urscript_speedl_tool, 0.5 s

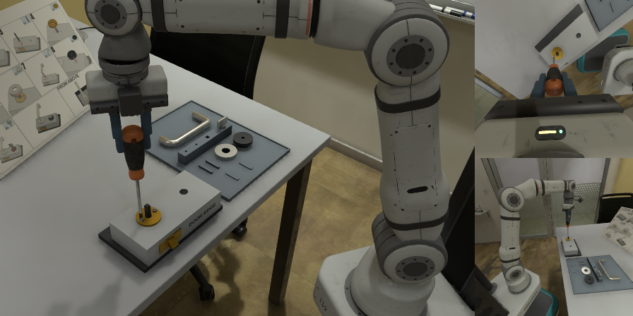R -142 448 591, 0 100 -1, 96 0 29, 31. Base. Camera 691, 3 62 78, 100 -5 0

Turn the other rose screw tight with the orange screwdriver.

speedl(in_tool([0.000, 0.000, 0.015, 0.00, 0.01, -0.28]), a=5)
rq_move(205)
set_base([0.000, 0.000, 0.000])
